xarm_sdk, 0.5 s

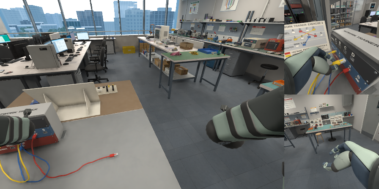R 449 -465 1127, 77 -31 -56, -38 -93 -1, 19, tips 13 17 104, 13 61 105, 5 36 62, -8 34 56. L 613 461 1071, 69 8 -72, 11 -99 0, 3, tips 13 -29 103, 13 -51 104, 6 -38 53, -8 -36 47. Base. Camera 143 -15 1516, 84 -15 -52, -17 -99 0
right.set_servo_cartesian([449.5, -465.5, 1127.0, -178.9, -55.9, -23.1])
right.set_gripper_position(200)
right.move_thumb(13.0, 17.3, 104.5)
right.move_index(12.5, 61.3, 105.1)
right.move_middle(5.4, 36.5, 62.3)
right.move_ring(-8.3, 34.0, 55.7)
left.set_servo_cartesian([612.8, 460.8, 1070.9, 180.0, -44.0, 6.5])
left.set_gripper_position(32)
left.move_thumb(13.3, -28.7, 103.5)
left.move_index(13.4, -51.2, 104.4)
left.move_middle(5.5, -37.5, 53.2)
left.move_ring(-8.4, -36.1, 47.2)
base.move(0.0, 0.0, 0.0)

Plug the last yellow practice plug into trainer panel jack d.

right.set_servo_cartesian([450.3, -465.6, 1126.5, -178.8, -55.8, -23.1])
right.set_gripper_position(202)
right.move_thumb(12.7, 17.0, 104.3)
right.move_index(12.2, 61.7, 104.8)
right.move_middle(5.3, 36.8, 62.0)
right.move_ring(-8.3, 33.8, 56.4)
left.set_servo_cartesian([640.5, 462.4, 1064.2, 181.1, -43.0, 4.8])
left.set_gripper_position(0)
left.move_thumb(13.3, -38.7, 100.5)
left.move_index(14.4, -42.7, 101.4)
left.move_middle(5.5, -37.1, 53.4)
left.move_ring(-8.4, -36.1, 47.1)
base.move(0.1, 0.1, 0.0)
